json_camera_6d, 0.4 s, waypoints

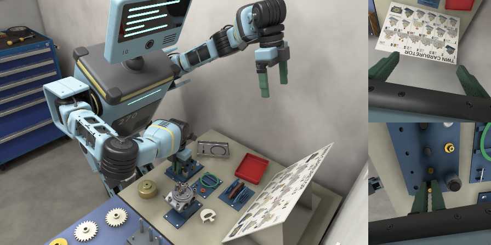R -30 197 1119, -3 83 56, 80 35 -49, 8. L 271 -108 801, 21 91 37, 67 -41 62, 110. Base. Camera 833, 3 -82 -57
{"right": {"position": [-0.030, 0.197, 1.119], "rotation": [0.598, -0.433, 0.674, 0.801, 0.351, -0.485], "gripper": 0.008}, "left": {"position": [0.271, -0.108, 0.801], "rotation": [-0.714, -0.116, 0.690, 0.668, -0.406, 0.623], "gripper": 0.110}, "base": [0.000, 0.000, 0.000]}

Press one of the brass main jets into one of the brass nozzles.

{"right": {"position": [-0.030, 0.187, 1.109], "rotation": [0.598, -0.433, 0.674, 0.801, 0.351, -0.485], "gripper": 0.000}, "left": {"position": [0.271, -0.108, 0.801], "rotation": [-0.714, -0.116, 0.690, 0.668, -0.406, 0.623], "gripper": 0.110}, "base": [0.000, 0.000, 0.000]}
